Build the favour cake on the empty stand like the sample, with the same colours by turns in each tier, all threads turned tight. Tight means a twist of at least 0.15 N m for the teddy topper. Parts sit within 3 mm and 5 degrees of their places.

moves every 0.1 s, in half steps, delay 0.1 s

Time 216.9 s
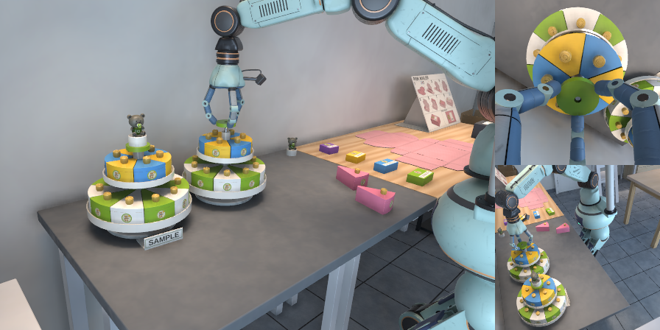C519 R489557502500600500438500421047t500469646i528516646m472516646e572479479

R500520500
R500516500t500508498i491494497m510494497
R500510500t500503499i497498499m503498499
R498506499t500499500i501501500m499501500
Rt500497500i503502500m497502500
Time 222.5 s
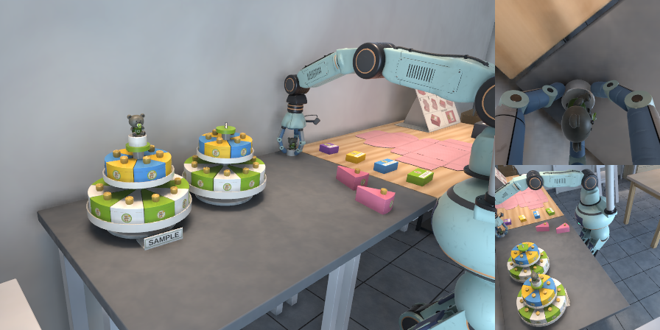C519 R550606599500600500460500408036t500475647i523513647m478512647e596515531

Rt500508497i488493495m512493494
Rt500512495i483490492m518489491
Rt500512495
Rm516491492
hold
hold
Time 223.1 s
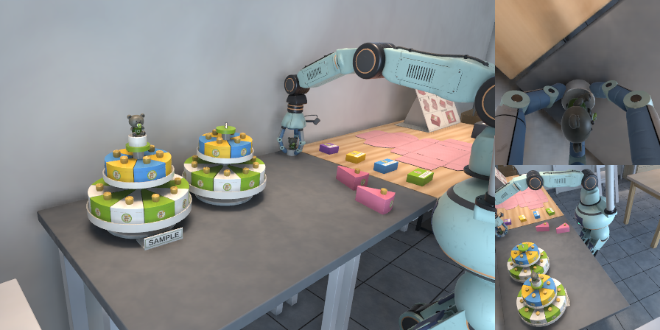C519 R550606599500600500460500408032t500476646i522512646m480511646e596515531

R499488496
R493474489500498500500
R480464470500494500500
R468458450500488500500
R457452431500478500500
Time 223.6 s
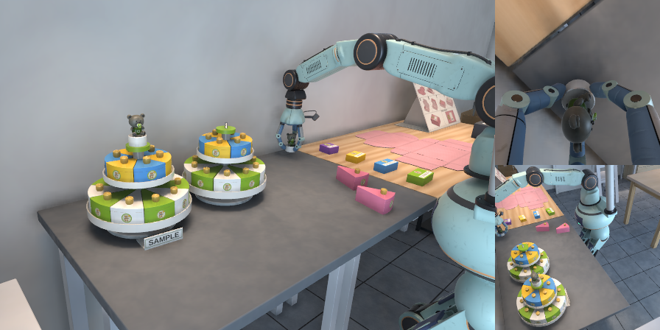C519 R547600594500600500463500407032t500476646i522512646m480511646e595509529

R449448418498468499500
R444446413498462499500
R444446413500458500500
R443446410500454500500
R444448413498452499500
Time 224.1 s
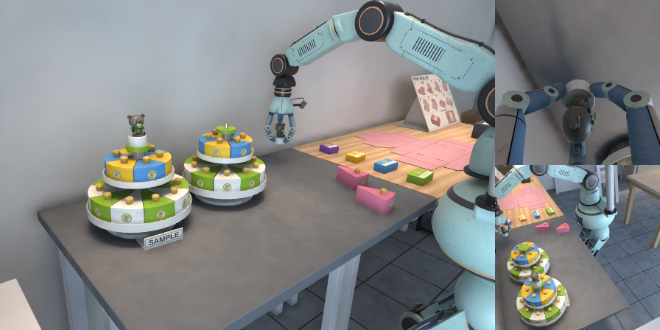C519 R533586572500600501496501400032t500476646i522512646m480511646e589489516

R444448413498450499500
R444448413498448499500
R444448413498448499500
R445448411497450501500
R444448413499452502500i483492492m515492493
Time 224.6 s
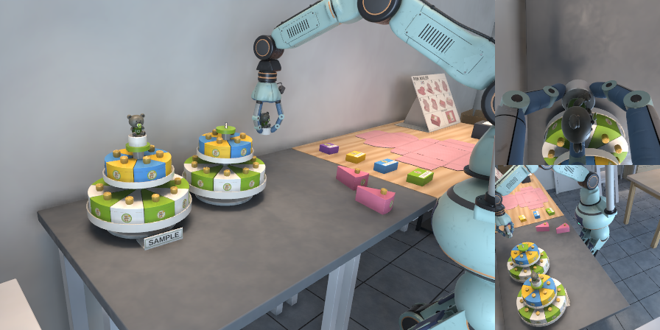C519 R518571547500600500543500410032t500476646i522512646m480511646e584478502

R444448413500452500500
R444448413500454500500
R444450413498458499500
R442450412498466499500
R444452413498474499500
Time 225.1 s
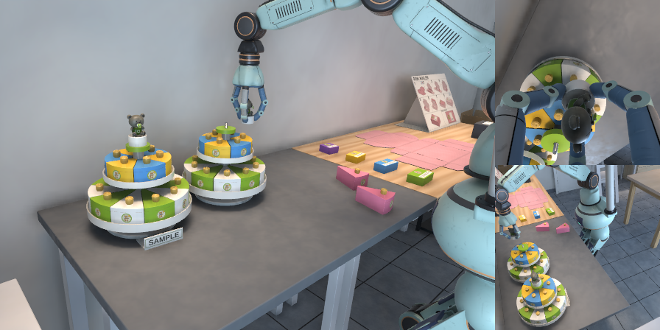C519 R502557523500600500577500436032t500476646i522512646m480511646e580473489

R445460415499480502500
R449470423499484502500
R463492444500488500500
R478510465498492499500
R490510486
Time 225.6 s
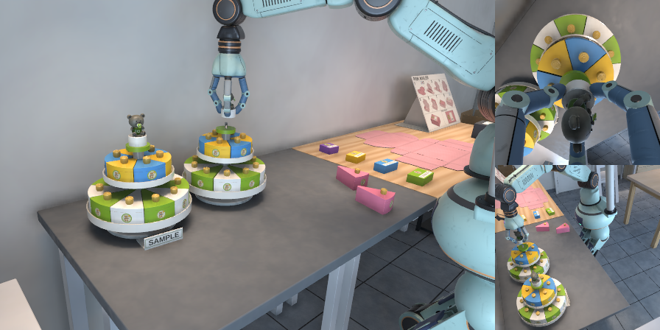C519 R490550503500600501587500450032t500476646i522512646m480511646e573477479

hold
hold
R502502501
R501506498
R501508498
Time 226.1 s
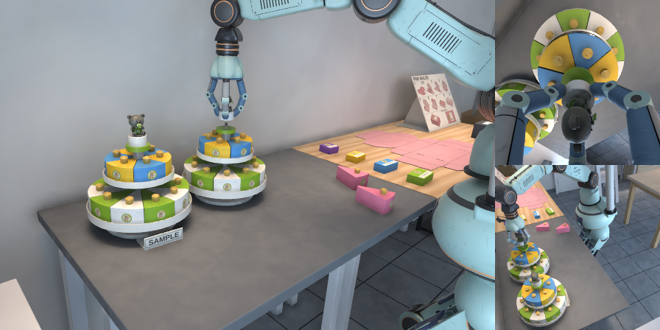C519 R489551502500600500587500450032t500476646i522512646m480511646e572478479

R501510498
R500510500
R498510499
R500510500
R500510500
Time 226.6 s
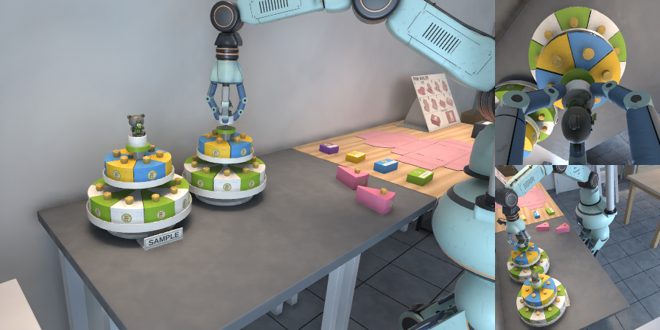C519 R489554501500600500587500450032t500476646i522512646m480511646e572478479

R500508500
R500510500
R500510500
R500510500
R500512500
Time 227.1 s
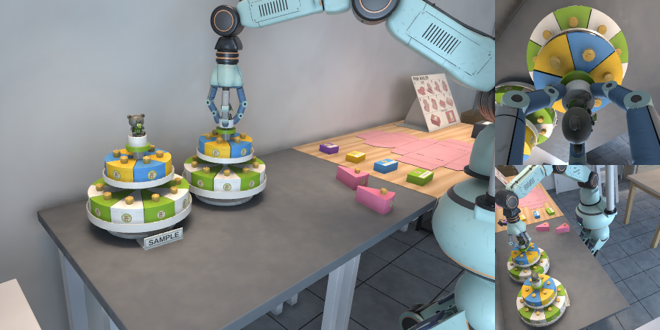C519 R489556501500600500587500450032t500476646i522513646m480511646e571479479

R500500500
hold
hold
hold
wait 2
R498500499502550501500
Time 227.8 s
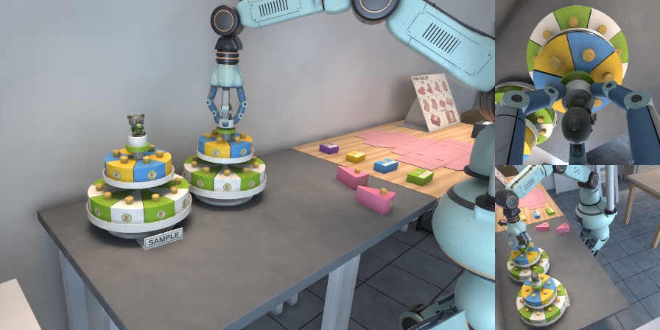C519 R489556501500600500587500450032t500476646i522513646m480511646e572479479

R497500501502600501500t500511495i484492493m516493493
R499502502500618500500
R499502502501618498500
R500500500501618498500
R500500500500620500500
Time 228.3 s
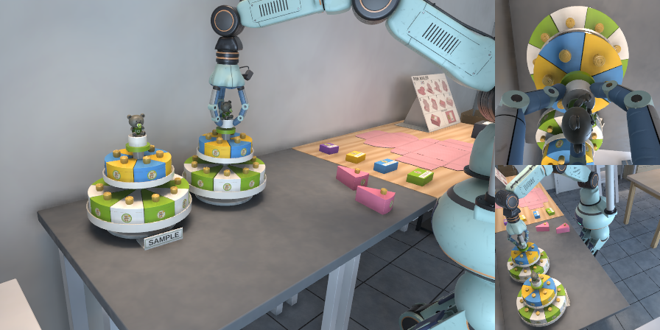C519 R489556502500600500524500403032t500476646i522512646m480512646e571479479

R502502501500616500500
R502502501501618498500
R503500499501616498500
R501500498501618498500
R501502498500618500500
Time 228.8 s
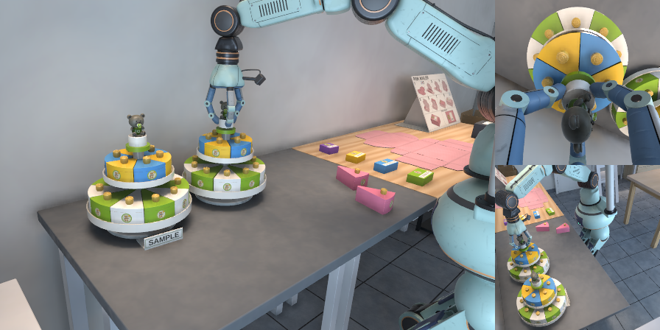C519 R489556502500600500422500437032t500476646i522512646m480512646e572478479

R501502498502620501500
R501500496501616498500
R501500496501616498500
R501502498500620500500
R499502496500620500500
